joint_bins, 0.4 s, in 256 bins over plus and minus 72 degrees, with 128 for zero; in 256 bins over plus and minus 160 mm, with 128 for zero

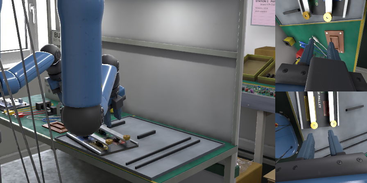R joints -38 -10 118 0 -81 129, 384 19 143, 36 27 -89, 93 -8 35, 35. L joints 17 -14 121 1 -80 -130, 427 317 142, 44 12 -89, -83 43 -35, 35. Torso joints 830. Base. Camera -534 -978 572, 70 67 -24, 69 -72 0

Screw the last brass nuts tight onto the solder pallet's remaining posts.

128 128 128 128 128 128 96 128 128 128 128 128 128 96 128 128 128 128
